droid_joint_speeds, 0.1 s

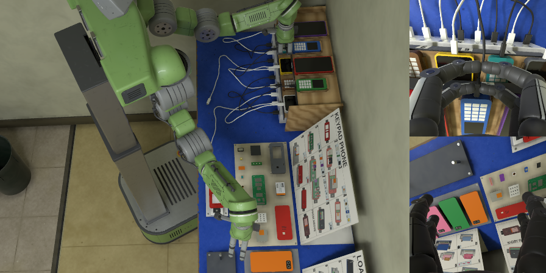R joints 88 -19 80 54 65 -153 -68, 100 -602 1006, 0 0 -100, 70 71 0, 126, tips 18 -74 147, 18 74 147, -18 74 147, -18 -74 147. L joints -19 49 3 51 134 128 39, 636 1 962, 0 0 -100, 42 91 0, 0, tips 18 11 129, 18 -2 130, -18 -10 131, -18 10 130. Torso joints 785. Base. Camera -124 -968 2527, 17 44 -88, 88 -46 -6

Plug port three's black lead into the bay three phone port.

[0.00, 0.00, 0.00, 0.00, 0.00, 0.00, 0.00, 0.00, 0.000, 0.000, 0.000, 0.000, 0.000, 0.000, 0.000, 0.000, 0.000, 0.000, 0.000, 0.000, 0.00, 0.01, -0.01, -0.01, 0.01, -0.01, 0.01, 0.88, 0.000, 0.029, 0.008, 0.000, -0.059, 0.009, 0.000, -0.049, 0.010, 0.000, 0.046, 0.010, 0.000, 0.000, 0.000, 0.00]
